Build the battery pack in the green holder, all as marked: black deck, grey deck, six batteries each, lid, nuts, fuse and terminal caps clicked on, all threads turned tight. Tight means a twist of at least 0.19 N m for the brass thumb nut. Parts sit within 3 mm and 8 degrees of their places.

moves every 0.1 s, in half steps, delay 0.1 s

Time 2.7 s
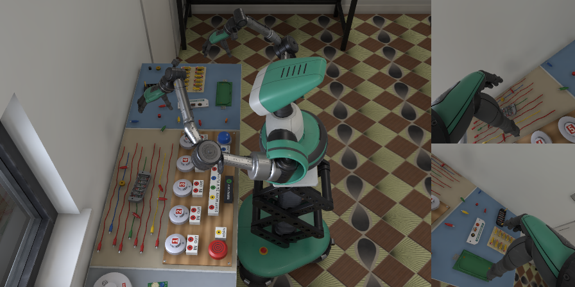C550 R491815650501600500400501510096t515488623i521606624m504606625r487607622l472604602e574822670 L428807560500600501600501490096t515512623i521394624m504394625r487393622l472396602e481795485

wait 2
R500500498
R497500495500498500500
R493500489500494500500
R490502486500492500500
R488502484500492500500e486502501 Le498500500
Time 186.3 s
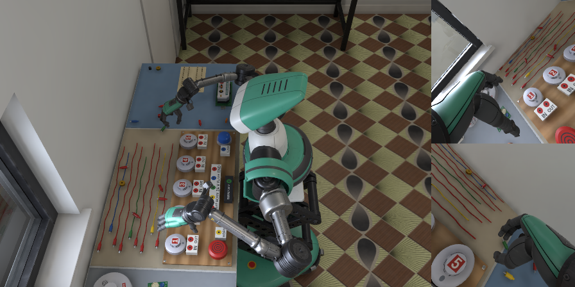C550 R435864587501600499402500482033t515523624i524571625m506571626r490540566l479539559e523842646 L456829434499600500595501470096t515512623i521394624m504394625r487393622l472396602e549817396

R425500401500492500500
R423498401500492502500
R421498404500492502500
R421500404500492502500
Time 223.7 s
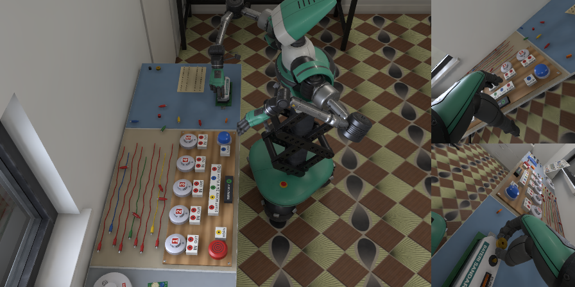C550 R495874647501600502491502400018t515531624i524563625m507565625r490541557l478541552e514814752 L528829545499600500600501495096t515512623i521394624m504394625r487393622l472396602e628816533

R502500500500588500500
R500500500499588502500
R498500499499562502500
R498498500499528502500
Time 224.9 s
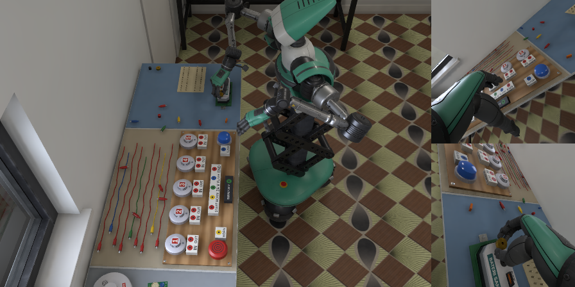C550 R495874647500600500432501427021t516529624i524565625m507566626r490542556l478542551e513815750 L528829545499600500600501495096t515512623i521394624m504394625r487393622l472396602e628816533

R500498502500412498500t500497500i500503500m500504500
R498498500498414499500
R500498500498412499500e486508483
R500500500500408500500t500498500r500499502l500499501
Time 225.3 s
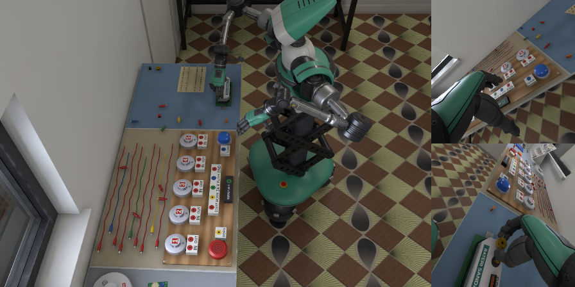C550 R495874647501600501486501401027t516527624i524568625m507569625r490542556l478542551e514814752 L528829545499600500600501495096t515512623i521394624m504394625r487393622l472396602e628816533

R500500500500402500500r500499506l501498505
R500498500500394498500i500501500r500499506l500498504e460520436
R500500500500386498500l501498504
R500500500500384500500r500500502l500499504e456510404
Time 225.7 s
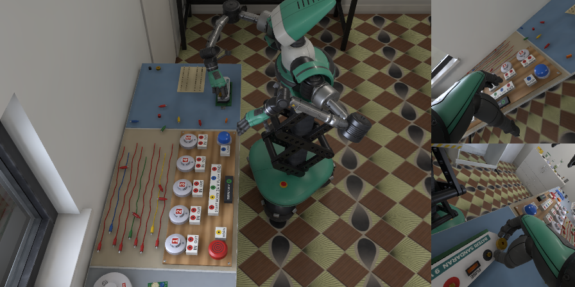C550 R494874648501600502553501415029t516525624i524569625m507570625r490541561l478540555e508818743 L528829545499600499600501495096t515512623i521394624m504394625r487393622l472396602e628816533

R502502500500382500500r500500502l501500504
R500500498500382500500r500500502e471498398
R500500498502394501500r500500502
R500498500502436501500r500500502l500500501
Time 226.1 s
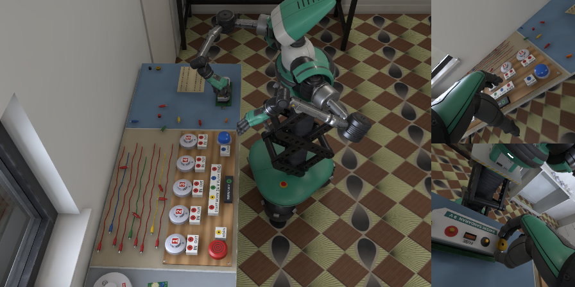C550 R494874648501600501599499483030t515525624i524569625m507570625r490541564l479539559e500820723 L528829545499600499600501495096t515512623i521394624m504394625r487393622l472396602e628816533

R500500502502476501500
hold
hold
hold
